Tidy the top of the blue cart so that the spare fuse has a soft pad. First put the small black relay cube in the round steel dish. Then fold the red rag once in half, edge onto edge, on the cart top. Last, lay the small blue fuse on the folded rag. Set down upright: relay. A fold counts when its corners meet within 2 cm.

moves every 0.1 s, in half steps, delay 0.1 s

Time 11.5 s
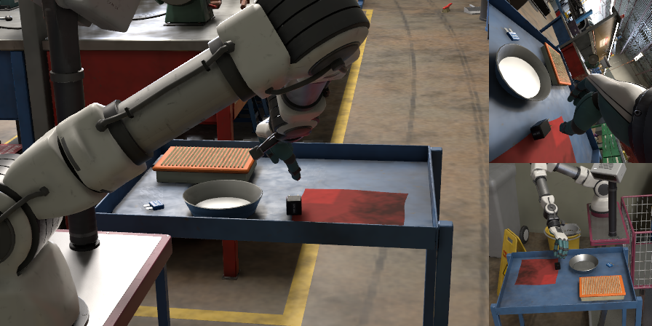C519 R515622600529585545448474582049t515515625i521579626m504579625r488579622e518538472

R504502491509466484500
R504502491507466486500e508518491
R503502492506468485500e502504501
R502502494506468485500e502504504
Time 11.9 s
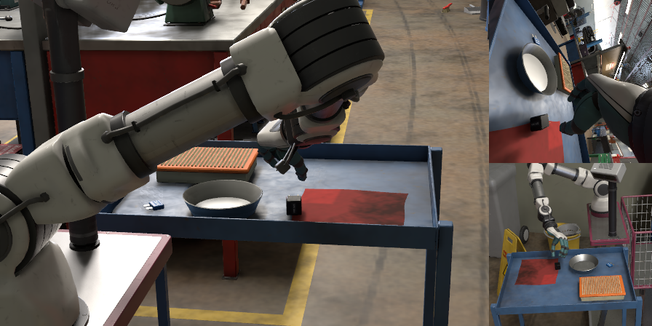C519 R516623599526579556427477565049t515515625i521579626m504579625r488579622e520542470

R503504492506468485500e503504507
R505504493507468486500e500500510
R505504493507468486500e500498514
R506508492506468485500e500500517
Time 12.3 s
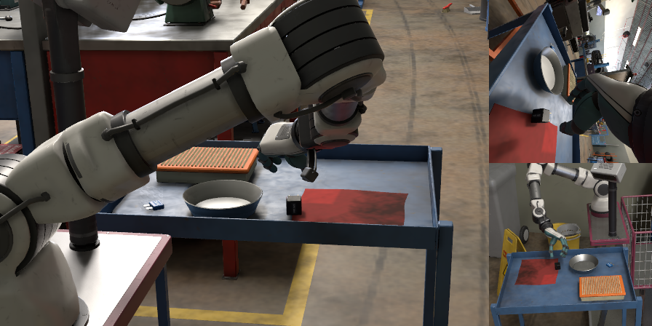C519 R517623598520573566412484544049t515515625i521579626m504579625r488579622e520543471

R506514492507466483500e500500522
R506520492506468485500e502502526
R505522493506470485500e502504528
R503522495505474486500e501502527
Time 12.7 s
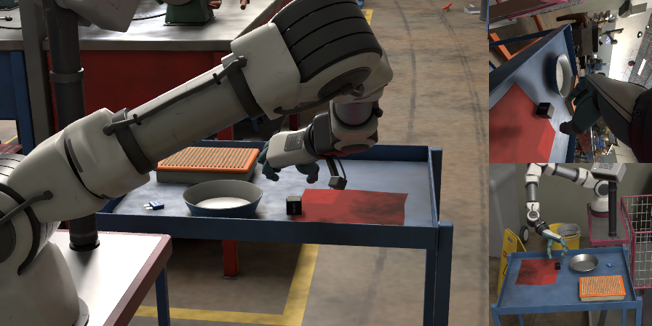C519 R518627596511567573402493521049t515515625i521579626m504579625r488579622e520543476

R502518497504478491500e498498528
R501512498503486492500e496496524
R501506498501492496500e496494517
R498502499501496498500e499496509
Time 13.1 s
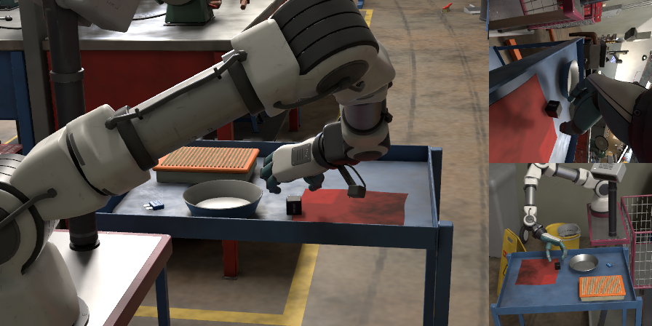C519 R518631595505564576400500507049t515515625i521579626m504579625r488579622e520543481

Re501500503
hold
hold
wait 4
R497504501t500501500i500499500m500499500r500499500
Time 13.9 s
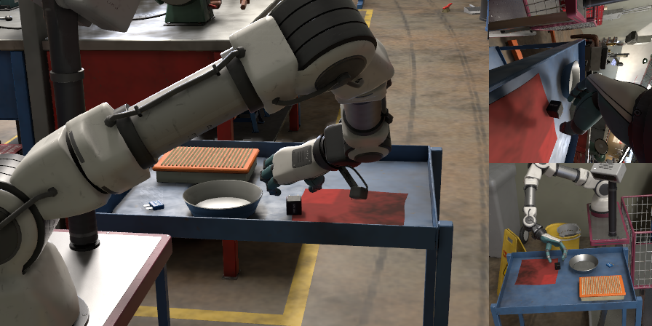C519 R518631595504564577400500506049t515515625i521579626m504579625r488579622e519543482

R497514501e499502512
R496526499e498502520
R496530499e498504523
R497526498498500499500e501506520
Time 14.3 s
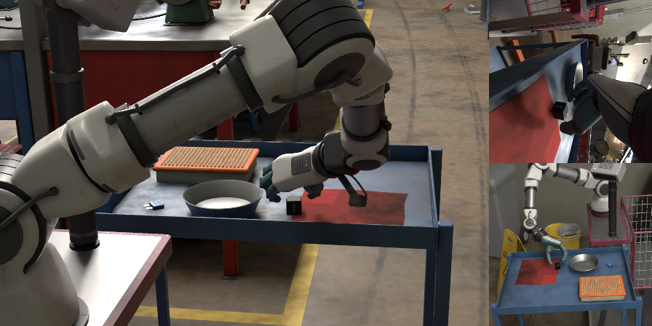C519 R518636595504564577400500506047t515516625i521578626m504578625r488578622e519543485

R497518501e500504514
R498508499e500502507
hold
hold
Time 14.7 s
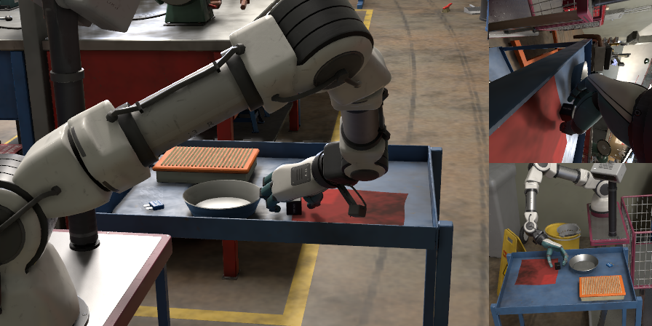C519 R518639595504565576400500506047t515516625i521578626m504578625r488578622e519543487

hold
Rt500513500i500488500m500488500r500488500
hold
Rt500513500i500487500m500488500r500487499
Rt501503499i500497500m500499500
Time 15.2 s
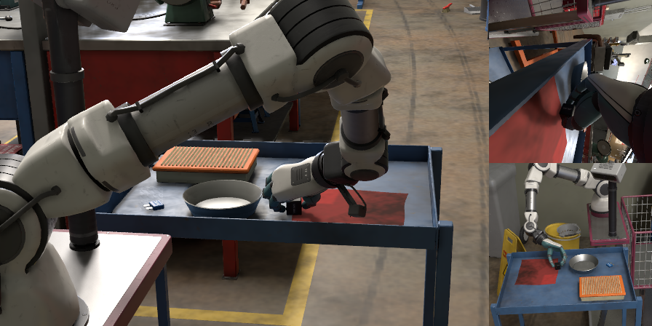C519 R518639595504565576400500506025t515527625i521567626m504567626r488566622e519543487

Rt501510497i499494498m500498499r500496500
Rt502519494i499490497m500496498
Rt502521493i499488496m500494497
Rt502521493i500486496m501492497r500499500
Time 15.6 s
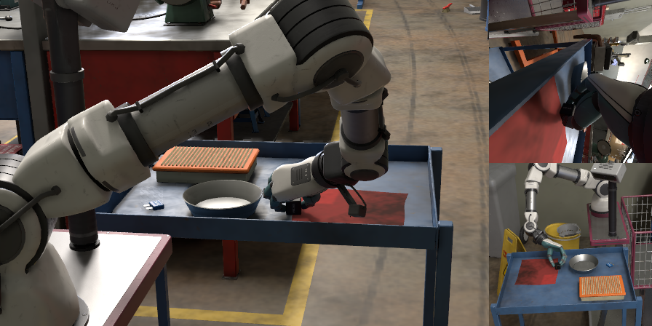C519 R518639595504565576400500506023t515529624i521567626m504567625r488562622e519543487

R497492501499500502500r500498500
R497484501498502503500e492484509
R497468501494504505500e477464518
R496450502490506508500e461442529
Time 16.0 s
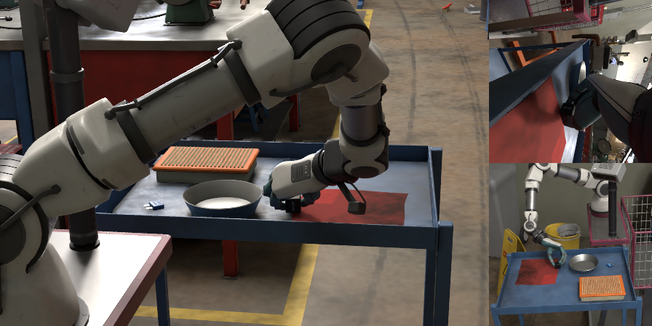C519 R518636595504566575400498507023t515529624i522566626m504567625r488560622e517539489

R492442504485512511500e454434531
R484444506483516515500e456442525
R479456505480518518500e465458522
R481472506476518520500e472472522
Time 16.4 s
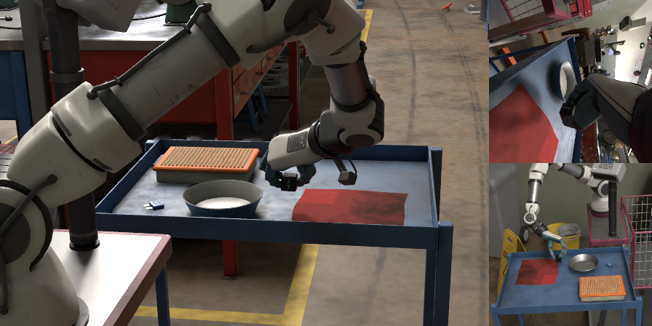C519 R515626596504576565402489518023t515529624i522566626m504567625r488560622e508527494

R482482509476518520500
R483486507476518520500
R479488505476520520500
R478490507476520520500
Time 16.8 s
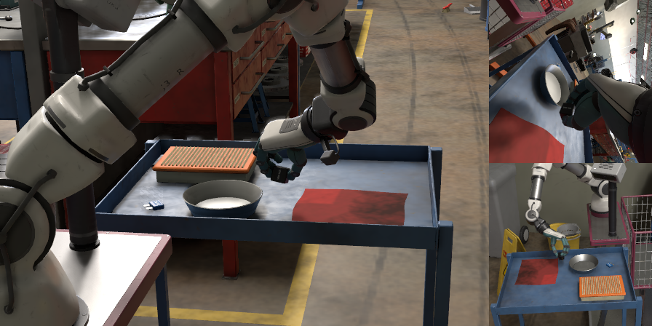C519 R511623597499586551409479535023t515529624i522566626m505567625r488560622e503523499

R477490508476518520500
R477492508476518520500
R475492507477518518500
R477492508477518518500
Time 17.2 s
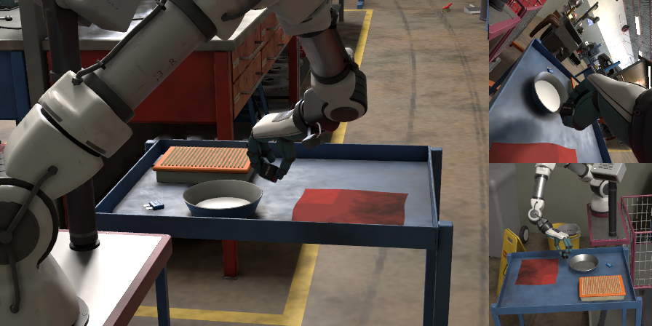C519 R506622598492593536418474551023t515529624i522566626m504567625r488560622e499520505

R477492508476520520500
R477492508476520520500
R478492507476518520500
R475492507476518520500
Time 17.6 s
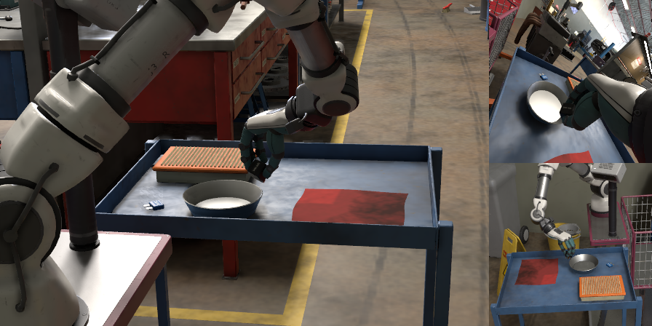C519 R502621599481596521430472566023t515529624i522566626m504567625r488560622e495519510

R477494506477520518500
R477494506477520518500
R477494508476518520500
R477494508476518520500e494504515
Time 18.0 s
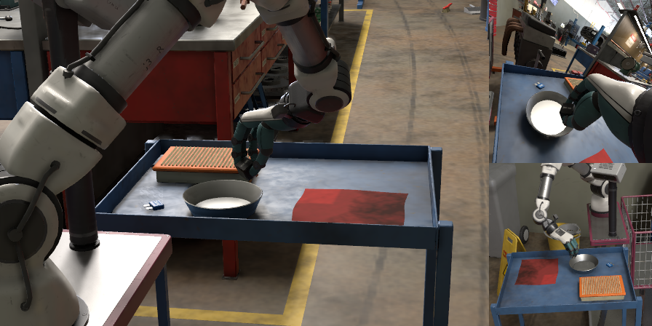C519 R497620600469595507445476580023t515529624i522566626m504567625r488560622e492518514

R478496507476520520500
R479496505476520520500
R478498507476518520500
R481502506476518520500
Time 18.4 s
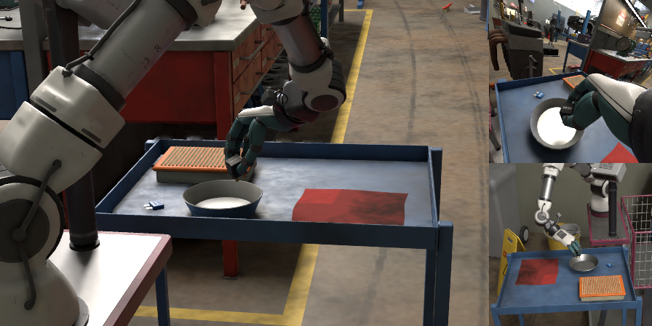C519 R492620601455589496460484590023t515529624i522566626m504567625r488560622e490519518

R479506505477518518500
R477514506477518518500
R475520505480516518500
R481522504483514515500
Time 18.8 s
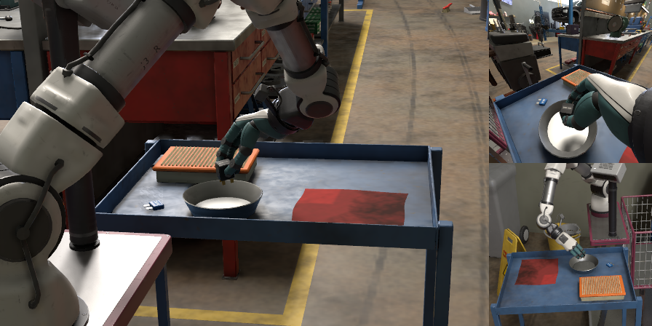C519 R487623602442581489474495596023t515529624i522566626m504567625r488560622e490521522

R484520501488510511500
R489514502494506505500
R494508501496504502500
hold
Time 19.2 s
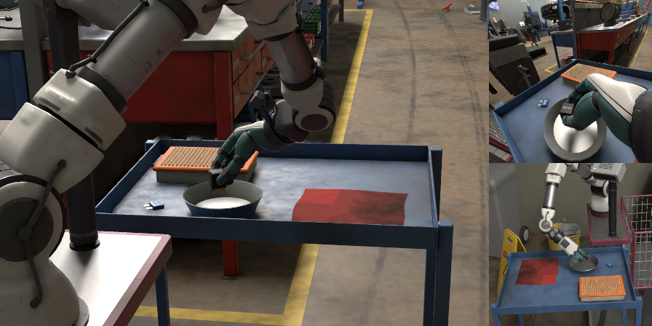C519 R485627603437577487479500598023t515529624i522566626m504567625r488560622e490523524

hold
hold
R497502501
R496510499t502519494i498485495
R497522498
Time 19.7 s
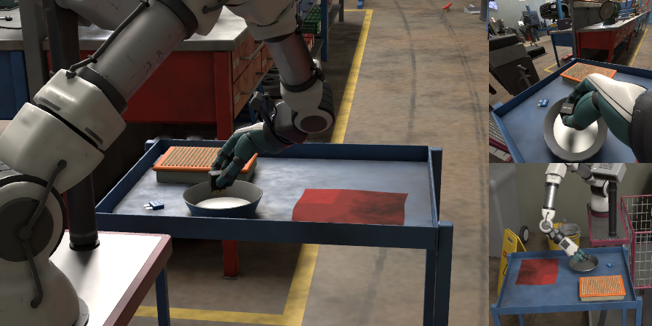C519 R484628603437577487479500598023t515529624i521566626m504567625r488560622e491524525

R498528499
R498524499502502501500
R497516501
R498510499500500500500
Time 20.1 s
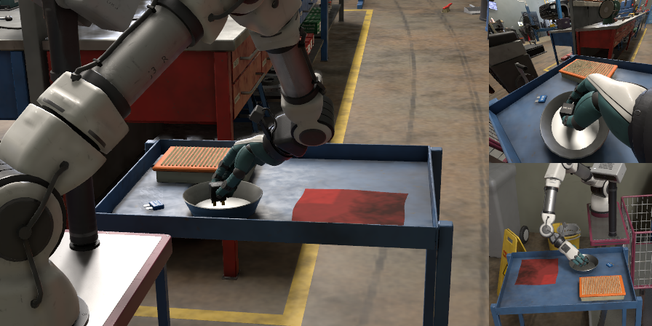C519 R484634603436576488480499598023t515529624i520566625m504567625r488560622e493527526

R498506499t502515496i500489497m500494498
R498502499t500505499i500496499m500498499
Rt500499500i500501500m500501500r500501500
Rt500497500i500503500m500503500r500504500
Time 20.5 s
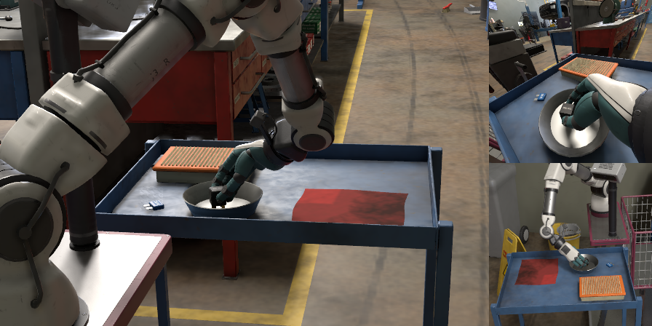C519 R484635603437576487480500598025t515527625i521567626m504567625r488560622e493528526

Rt500496500i500505500m500505500r500506500
Rt500489500i500510500m500510500r500513500
Rt500491500i500508500m500507500
Rt500495500i500504500r500510500
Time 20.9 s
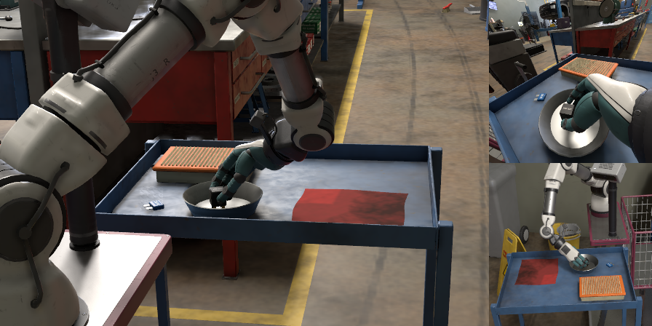C519 R484635603437576487480500598043t515518625i521576626m504576625r488572622e493528526

hold
hold
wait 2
R498490499t500499500i500501500m500501500r500501500
R500480500499502497500
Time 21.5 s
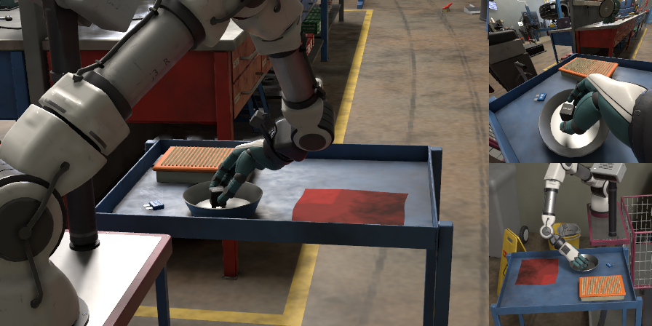C519 R484635603437576487480500598045t515517625i521577626m504577625r487577622e493528526

R503462499501502496500
R506446499500504493500e480464479
R522440493499508487500
R540442484501510481500
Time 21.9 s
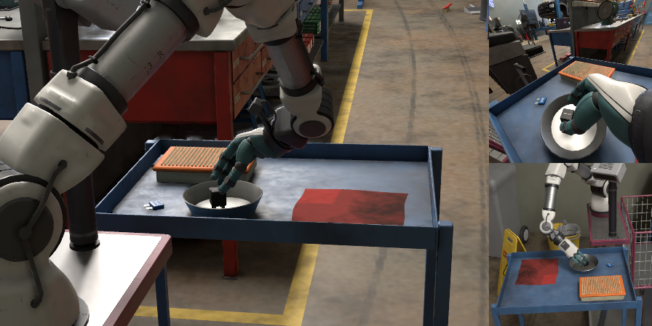C519 R486627603440579489482501598046t515516625i521578626m504578625r487578622e489520522

R561460472500514476500
R574482464501516471500
R578494461499516470500
R582496459499516470500
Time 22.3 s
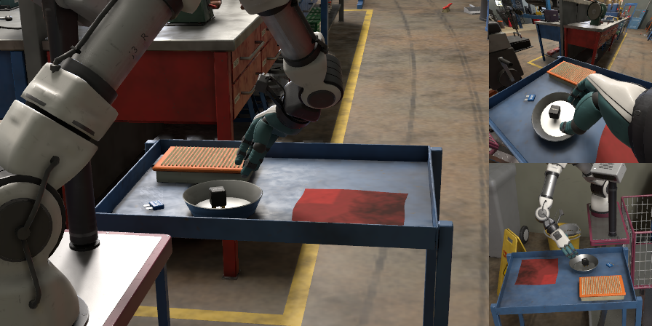C519 R501620597455589495493503600047t515516625i521578626m504578625r487578622e484512515

R582496459500518468500
R582498459500518468500
R581496461500516468500e498486472
R581498461500516468500e503490471
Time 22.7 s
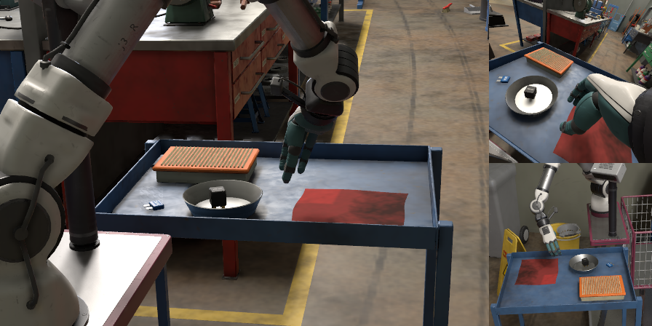C519 R519621588475597499507503600047t515516625i521578626m504578625r487578622e482508510

R577502463500518468500
R570512466499518470500
R552536470500512478500
R533558477501506488500
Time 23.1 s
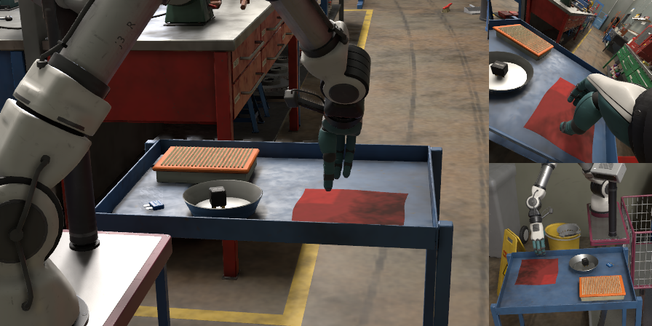C519 R536623581496600501520500598047t515516625i521578626m504578625r487578622e485508505

R516566487
R502558494
R497538498e536526486
R497522498
